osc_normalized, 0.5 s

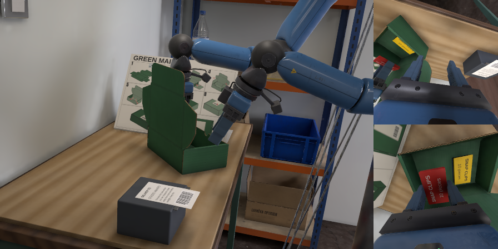R 546 -27 123, -1 0 -100, -59 80 1, 54. L 417 190 159, 43 -10 -90, 10 99 -7, 61. Base. Camera 418 1073 437, 8 -95 -28, -99 -11 7

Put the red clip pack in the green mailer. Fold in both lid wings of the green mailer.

[0.005, -0.002, 0.000, 0.000, 0.000, 0.000, -0.05, 0.160, 0.208, 0.082, 0.028, -0.149, -0.232, -0.31, 0.000, 0.000, 0.000]
